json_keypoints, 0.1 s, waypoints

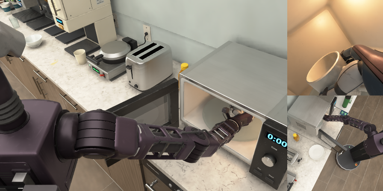R 516 -640 119, 98 -6 -21, -6 -100 0, 71, tips 12 -1 105, 17 83 106, 3 82 105, -11 80 102, -23 89 84. Camera -300 -331 896, 76 10 -64, 5 -99 -10
{"arm": {"points": [398.5, -632.2, 143.6, 518.6, -594.2, 118.9, 512.8, -684.9, 118.7], "thumb": [12.2, -1.2, 104.9], "index": [17.2, 83.0, 105.9], "middle": [3.4, 81.6, 105.3], "ring": [-10.9, 80.2, 102.0], "little": [-23.5, 89.1, 84.1]}}

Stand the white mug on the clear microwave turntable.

{"arm": {"points": [398.9, -632.9, 141.5, 518.4, -601.3, 116.6, 513.7, -678.5, 116.5], "thumb": [13.6, 26.5, 104.1], "index": [17.4, 69.3, 108.0], "middle": [3.8, 73.2, 105.3], "ring": [-10.4, 74.8, 102.8], "little": [-23.3, 88.3, 85.1]}}
